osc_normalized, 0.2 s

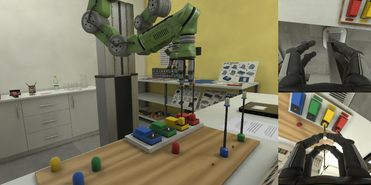R 409 -63 987, 0 0 -100, -36 93 0, 5, tips 19 -10 146, 18 12 146, -18 6 145, -18 -4 145. L 221 180 993, 0 0 -100, -4 -100 0, 49, tips 18 33 147, 18 -32 147, -18 -32 147, -18 32 147. Base. Camera 727 -676 1057, -68 71 -17, 72 69 -3

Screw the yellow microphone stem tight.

[0.002, -0.051, -0.006, 0.000, 0.000, -0.692, 1.00, 0.000, 0.000, 0.000, 0.000, 0.000, 0.000, 0.000, 0.000, 0.000, 0.000, 0.000, 0.000, 0.000, 0.000, 0.000, 0.000, 0.000, 0.000, 0.21, 0.000, 0.000, 0.000, 0.000, 0.000, 0.000, 0.000, 0.000, 0.000, 0.000, 0.000, 0.000, 0.000, 0.000, 0.000]
